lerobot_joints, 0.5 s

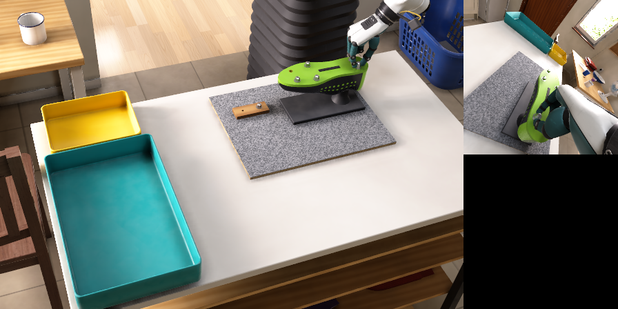R joints 55 -10 41 -43 -106 102, 596 -235 1014, 1 0 -100, -19 -98 0, 2, tips 14 34 124, 16 58 126, 7 45 64, -10 42 57, -22 41 52. Torso joints 442. Base. Camera 1707 -1240 2097, -62 34 -71, 45 89 4
{"j1.pos": 54.7, "j2.pos": -10.4, "j3.pos": 41.0, "j4.pos": -42.7, "j5.pos": -105.7, "j6.pos": 101.9, "grip.pos": 2, "thumb_x.pos": 13.9, "thumb_y.pos": 34.4, "thumb_z.pos": 123.7, "index_x.pos": 16.0, "index_y.pos": 57.8, "index_z.pos": 125.8, "middle_x.pos": 6.6, "middle_y.pos": 44.8, "middle_z.pos": 63.5, "ring_x.pos": -10.3, "ring_y.pos": 41.6, "ring_z.pos": 56.8, "little_x.pos": -21.7, "little_y.pos": 41.3, "little_z.pos": 51.5, "t1.pos": 442.5, "forward.pos": 0.0, "left.pos": 0.0, "turn_left.pos": 0.0}

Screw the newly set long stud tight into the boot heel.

{"j1.pos": 41.4, "j2.pos": -10.6, "j3.pos": 66.7, "j4.pos": -42.6, "j5.pos": -93.4, "j6.pos": 63.4, "grip.pos": 13, "thumb_x.pos": 14.8, "thumb_y.pos": 27.7, "thumb_z.pos": 124.8, "index_x.pos": 14.9, "index_y.pos": 65.4, "index_z.pos": 125.6, "middle_x.pos": 6.7, "middle_y.pos": 43.1, "middle_z.pos": 70.9, "ring_x.pos": -9.4, "ring_y.pos": 40.6, "ring_z.pos": 63.1, "little_x.pos": -21.7, "little_y.pos": 39.3, "little_z.pos": 56.8, "t1.pos": 442.4, "forward.pos": 0.1, "left.pos": 0.0, "turn_left.pos": 0.0}
